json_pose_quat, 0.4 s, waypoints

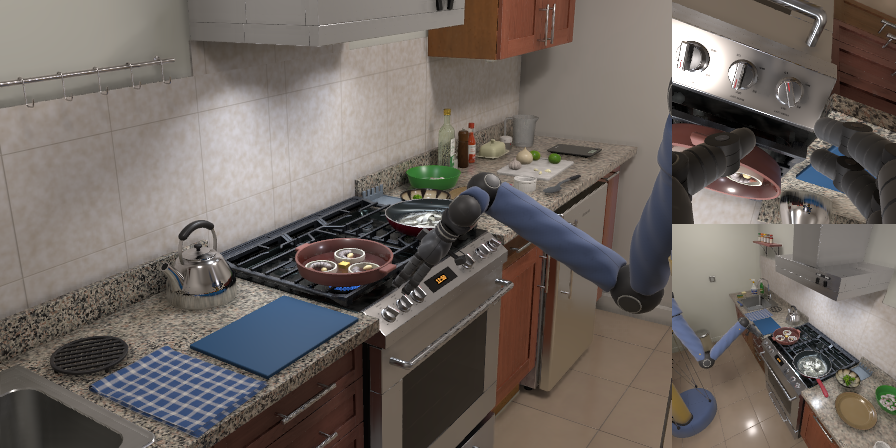R 553 -716 1012, 46 -40 -80, 47 87 -16, 50, tips 0 -37 177, 15 36 178, -15 35 178. Base. Camera 868 1058 1780, -7 -94 -32, -100 8 -3
{"arm": {"position": [0.553, -0.716, 1.012], "rotation": [0.281, 0.207, 0.925, -0.151], "gripper": 0.050, "thumb": [0.000, -0.037, 0.177], "index": [0.015, 0.036, 0.178], "middle": [-0.015, 0.035, 0.178]}, "base": [0.000, 0.000, 0.000]}

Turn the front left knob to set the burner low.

{"done": true}
